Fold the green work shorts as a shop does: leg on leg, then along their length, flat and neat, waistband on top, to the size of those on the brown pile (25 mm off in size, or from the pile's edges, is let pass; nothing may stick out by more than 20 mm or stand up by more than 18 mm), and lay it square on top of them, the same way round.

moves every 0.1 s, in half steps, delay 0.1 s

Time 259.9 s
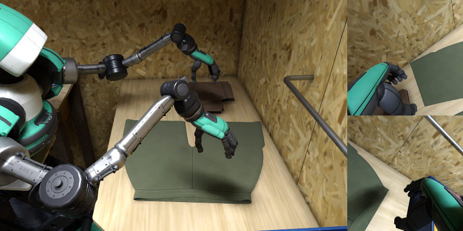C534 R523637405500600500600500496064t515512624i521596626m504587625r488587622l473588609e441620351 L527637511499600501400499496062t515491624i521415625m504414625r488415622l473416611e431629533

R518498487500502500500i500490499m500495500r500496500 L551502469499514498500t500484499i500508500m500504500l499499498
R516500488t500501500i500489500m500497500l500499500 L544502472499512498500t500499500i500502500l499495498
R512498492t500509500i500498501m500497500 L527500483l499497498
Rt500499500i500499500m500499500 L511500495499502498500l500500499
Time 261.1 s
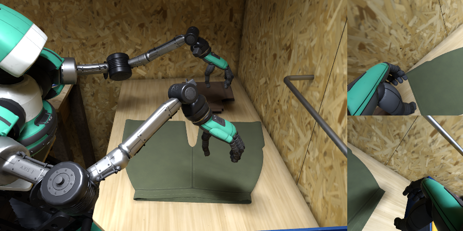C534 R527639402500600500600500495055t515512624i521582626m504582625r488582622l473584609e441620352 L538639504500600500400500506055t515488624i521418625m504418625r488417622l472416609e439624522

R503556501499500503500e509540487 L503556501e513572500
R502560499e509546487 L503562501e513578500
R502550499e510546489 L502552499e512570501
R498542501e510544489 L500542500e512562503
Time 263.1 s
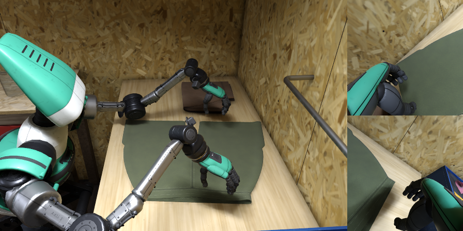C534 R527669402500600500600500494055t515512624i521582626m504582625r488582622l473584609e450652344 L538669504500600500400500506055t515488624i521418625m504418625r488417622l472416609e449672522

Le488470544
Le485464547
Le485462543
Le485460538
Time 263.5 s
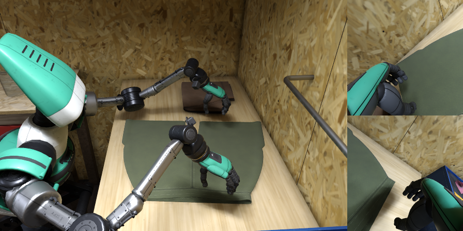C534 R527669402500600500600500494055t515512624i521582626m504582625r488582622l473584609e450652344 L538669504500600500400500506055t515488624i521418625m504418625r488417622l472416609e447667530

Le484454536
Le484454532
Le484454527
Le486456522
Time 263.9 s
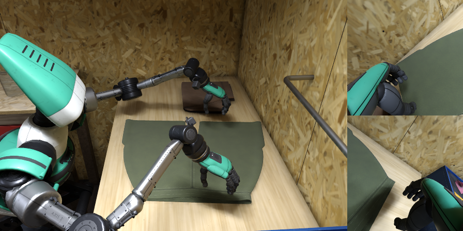C534 R527669402500600500600500494055t515512624i521582626m504582625r488582622l473584609e450652344 L538669504500600500400500506055t515488624i521418625m504418625r488417622l472416609e444658537

Le486454518
Le485452516
Le489458510
hold
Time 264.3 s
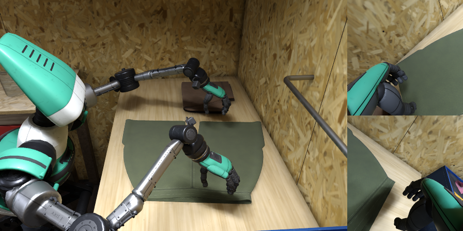C534 R528669402500600500600500494055t515512624i521582626m504582625r488582622l473584609e450652344 L538669504500600500400500505055t515488624i521418625m504418625r488417622l472416609e441648541

hold
hold
hold
hold
B502501500
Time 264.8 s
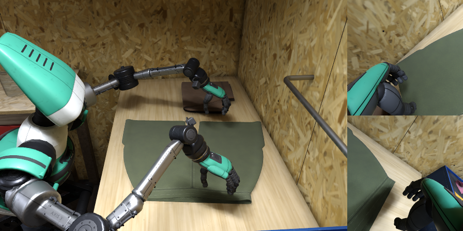C534 R528669402500600500600500494055t515512624i521582626m504582625r488582622l473584609e450652344 L538670504500600500400500505055t515488624i521418625m504418625r488417622l472416609e440646541

B506502500
B513505500
B520508500
B526510500
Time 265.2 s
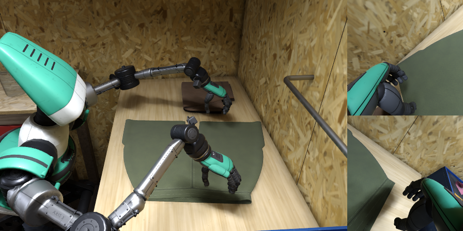C534 R529669403500600500600500494055t515512624i521582626m504582625r488582622l473584609e452652345 L540669505500600500400500505055t515488624i521418625m504418625r488417622l472416609e443646543

B529511500
B531512500
B531512500
B529511500
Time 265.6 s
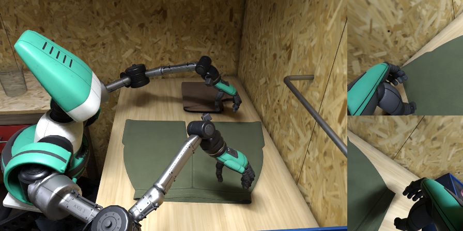C534 R541669408500600500600500494055t515512624i521582626m504582625r488582622l473584609e463652350 L552670510500600500400500505055t515488624i521418625m504418625r488417622l472416609e454646548

B525510500
B519508500
B512505500
hold
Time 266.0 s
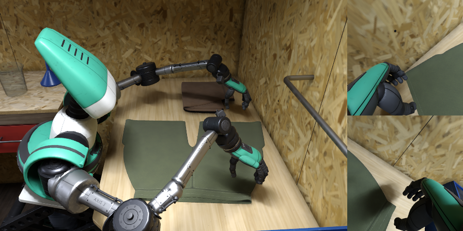C534 R552670413499600500600501494055t515512624i521582626m504582625r488582622l473584609e474652355 L563670515500600500400500505055t515488624i521418625m504418625r488417622l472416609e464646552

hold
hold
hold
hold
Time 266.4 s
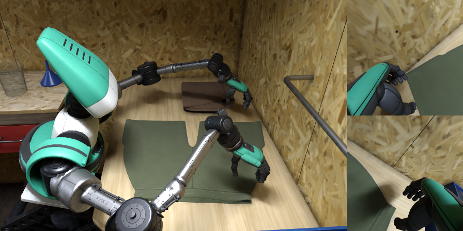C534 R552669413500600500600500494055t515512624i521582626m504582625r488582622l473584609e475652355 L563669515500600500400500506055t515488624i521418625m504418625r488417622l472416609e465646553

R501516502 L519516502
R501530502 L537530502
R503542501 L547540502
R504540500 L548542503
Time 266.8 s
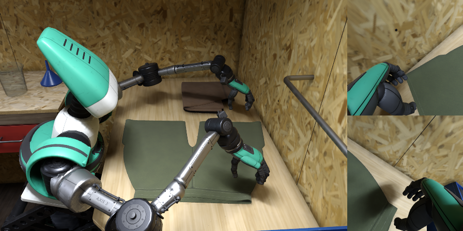C534 R553672414500600500600500494055t515512624i521582626m504582625r488582622l473584609e475653355 L567672516500600500400500506055t515488624i521418625m504418625r488417622l472416609e467647550

R503540501 L548542503
R501538502 L544538503
R501536502 L530534503
R500532500 L516532501
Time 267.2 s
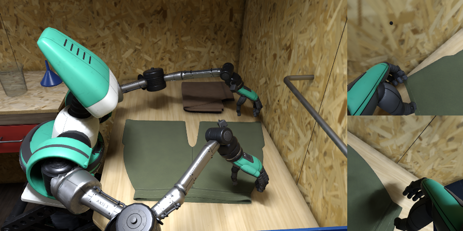C534 R553681414500600500600500494055t515512624i521582626m504582625r488582622l473584609e474656354 L577681516500600500400500506055t515488624i521418625m504418625r488417622l472416609e473649542

R500528500 L507528501
R498528501 L504528500
R498528501 L504528500
R500528500 L504526500
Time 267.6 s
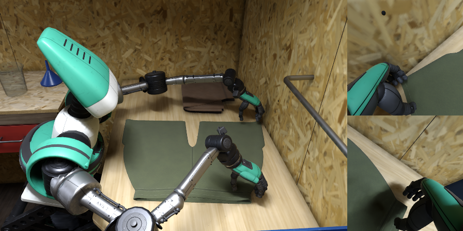C534 R553687414500600500600500494055t515512624i521582626m504582625r488582622l473584609e473659353 L579688517500600500400500505055t515488624i521418625m504418625r488417622l472416609e474652540

R500518500 L502518499
hold
hold
hold
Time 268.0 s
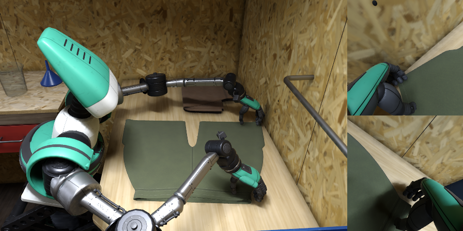C534 R554691414499600500600501494055t515512624i521582626m504582625r488582622l473584609e473660353 L580692516500600500400500506055t515488624i521418625m504418625r488417622l472416609e474654540

hold
R500502500 L500502500
R500506500 L500506500
R499508498 L500508500
R499508498 L500508500
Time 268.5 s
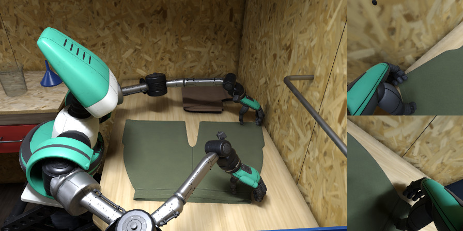C534 R554692414500600500600500494055t515512624i521582626m504582625r488582622l473584609e473661353 L580692516500600500400500505055t515488624i521418625m504418625r488417622l472416609e474654540

R500508500 L498508501
R498508501 L498508501
R498506501
hold
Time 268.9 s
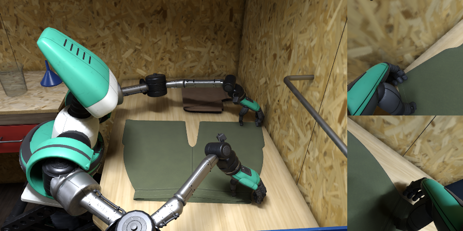C534 R554694414500600500600500494055t515512624i521582626m504582625r488582622l473584609e472661353 L580694517500600500400500505055t515488624i521418625m504418625r488417622l472416609e474655540

R500500500
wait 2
R500504500 L500502500
R500506500 L500506500
hold
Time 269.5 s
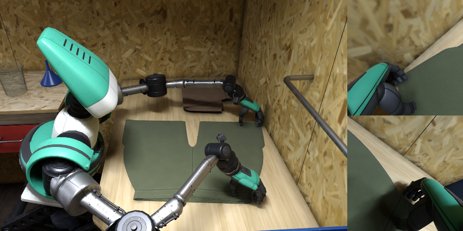C534 R554694414500600500600500494055t515512624i521582626m504582625r488582622l473584609e472661353 L580694516500600500400500505055t515488624i521418625m504418625r488417622l472416609e474655540

Lt499500500
R500506500
hold
Rt501502500i500498500m500498500r500498500l500498500 Lt500498500i500502500m500502500r500503500l500502500
R498506501t501504500m500499500r500495500l500495500 L498506501t500492500i500504500r500506500l500505500
R496506500t501512499i500495499m500497499r500495500l500495500 L496506500t501482498i500509499m500504499
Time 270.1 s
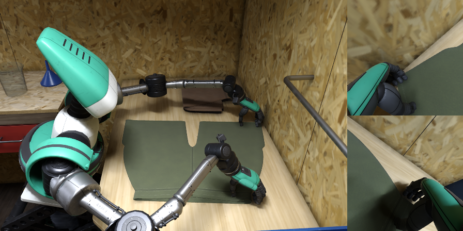C534 R553694414499600500600501494054t515512624i521581626m504581625r488581622l473583609e472661353 L580694516501600500400501505054t515488624i521419625m504419625r488419622l472418609e474655540

R496506500t500504500i500496500m500496500r500498500l500498500 Lt502471494i500515498m500508499r500504500l500504500
R497506499t501509499i500495500m500497500r500496500l500497500 L496506502t503467490i500518497m500511498r500505500l500505500
R497506499t502521496i500489499m500494499r500495500l500496500 L496504502t502479493i500514497m500510499r500507500l500507500
Rt503534490i500482496m500490498r500495500l500495500 L496502502t500493498i500508499m500507500r500507500l500507500e496494506
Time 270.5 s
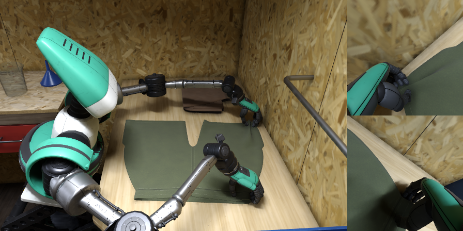C534 R552694414499600500600501494045t515517624i521577625m504578625r488577622l473579609e472661352 L579695516501600500400501506016t517461620i521433624m504427624r488425622l472423609e473655541

R497504499t503532490i500483496m500489498r500495500l500495500 L496502502t499505503i500500501m500502501r500504500l500503500
R497502499t502518494i500488497m500491499r500493500l500493500 L496502500t498514505i500496501m500499501r500501500
R496500500t500503500i500494499m500494500r500493500l500493500 L494502501t498520506i500492502m500497501r500498500l500498500
R494500501t499498502i500495499r500494500l500494500 L494502501t498515504i500495502m500500501r500501500l500501500
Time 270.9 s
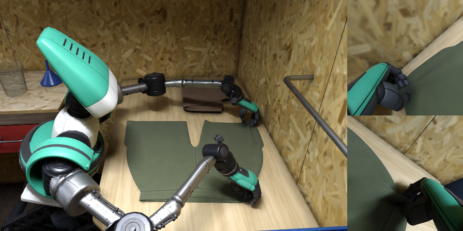C534 R552695414500600500600500494003t517546618i521563623m504565623r488568622l472570609e472662352 L578695516501600500400501505015t516464621i521436624m504432624r488431622l472429609e473655543

Rt499494503i500498500m500500501r500498500l500498500 Li500497501r500501500
R496500500t498488505i500501501m500501501 L496504502t500501501i500500501r500503500l500503500
R496500500t498485505i500504502m500502501r500502500l500502500 L494506501t500497500i500502500r500505500l500505500
R494502501t498488504i500503502m500499501r500499500l500499500 L494506501t501486496i500508498m500503499
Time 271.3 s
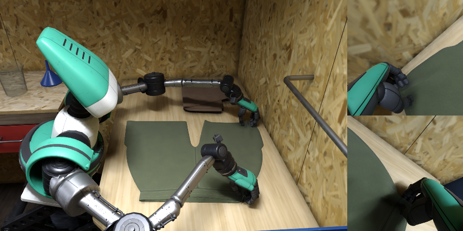C534 R551695414500600500600500494007t517542620i521562624m504564624r488564622l472567609e471662351 L577694516501600500400501506026t515473624i521432625m504431625r488432622l472430609e472655543

Rt499496501i500501500m500500501r500496500l500496500 L494506501t503474491i500515496m500507498r500504500l500504500
R496504500t501507498i500495498m500498499 L496504500t504471487i499517494m500509497
R496504500t502518494i499489497m500495498r500497500l500497500 L496502502t502480491m500507498r500503500l500502500
R496504500t503526489i499485495m500492497 L496502502t502482491i499514495m500506498r500503500l500503500
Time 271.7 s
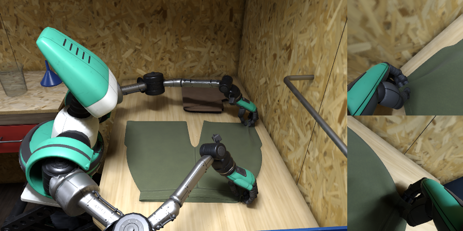C534 R550694415500600500600500494008t516539621i521562624m504563625r488561622l472563609e471661351 L576695516501600500400501506001t516455619i520440624m504438623r488437622l472435609e471655545

R496502500t503521490i499487496r500499500l500499500 L494502501r500503500
R494502501t503520490i500486495m500493498r500498500l500498500 L494502501t503482491i500515495m500507498l501503500
R494502501t503520490i500485495r500497500l500498500 L494504501i500516494r500502500
R496502500t503520489i500484494m500493497l500498500 L495504503t503481490m500507498r500502500l500502500
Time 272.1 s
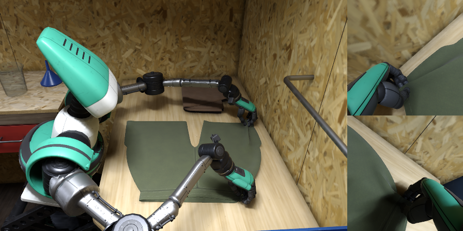C534 R549695415500600500600500494000t516546620i521561624m504560624r488559622l472561609e471662350 L575694517501600500400501506000t516454620i520439624m504439624r488441622l472439609e471655546

R496502500t503521489i499483494m501492497r500498500l501498500 L495504503i500517494
R496502500 L494504501t503480490m501507498l500501500
R496502500r500499500 Lr500501500l500501500
Rt502522488i499482493m500491497r500499500l500499500 Li498518493m500508497r500502500l500502500
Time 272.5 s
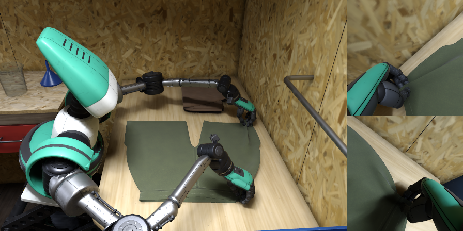C534 R548694415500600500600500494000t517546620i521561625m505560624r488557622l473559609e470662350 L574694517501600500400501506000t517454620i522440625m504440624r488442622l472441609e470655547

Lt502479489m500508497
Rr500499500l500499500 Li499519493
Ri499481493l500499500
Lr500501500l500501500
Rr500499500l500499500 Lt502478488m501508497
Rt503523488m500491496
L500502500i498519492m500508497
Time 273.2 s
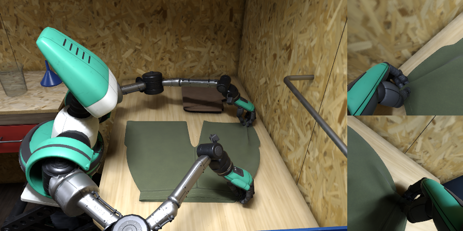C534 R548694415500600500600500494000t517546621i521561625m504560625r488556622l473557609e470662350 L574694517501600500400501506000t517454621i522440625m504441624r488445622l472443609e470655547

R498494501500498500500 L498490501r500501500
R498486501499498498500r500499500 L498474501500500500500
R497478499 L496462500l500501500
R496476500501500497500 L493458499499500498500t503477488i500520492m501507497
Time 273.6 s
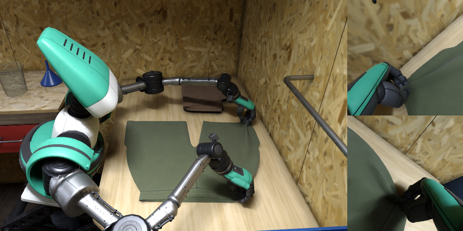C534 R548693415500600500600500495000t517546621i521561625m504559625r488555622l473557609e470661350 L574691517501600500400501506000t516454620i519440625m504443624r488446622l472443609e470654547

R494476501501500497500 L489456501
R494476501 L489454501501498497500
R493474499499500498500 L485452501501498497500i501521492r500501500
R491474500498498496500 L482450500e489478514
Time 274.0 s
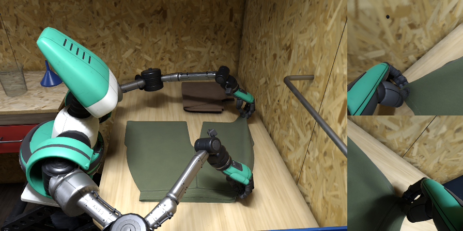C534 R547688415502600500600498495000t517546621i521561625m504559625r488554622l473557609e470660349 L572682517502600500400502505000t515454621i519439625m504442624r488446622l472444609e469652548

R489474501500498496500 L479448501498500496500e486476518
R488474499 L476448501m500508497
R487470500501500497500 L471446500500498496500l500501500
R485472501 L467448500i499521492
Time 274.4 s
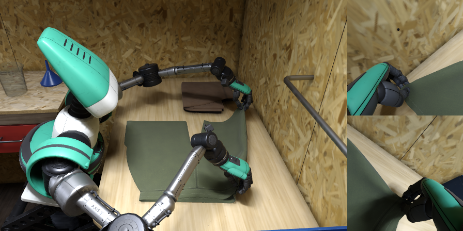C534 R545682415504600500600496496000t517546621i521561625m504559625r488554622l473557609e469658348 L568672517505600500400505504000t516454621i521440626m504443625r488447622l472444609e466647552

R482472500498500496500 L462448500501500497500t503476487
R480474501498498496500 L461448501499500498500
R479474499500498496500 L456452501499500498500i500522491r500501500
R478474500 L455454499499500498500m501508496
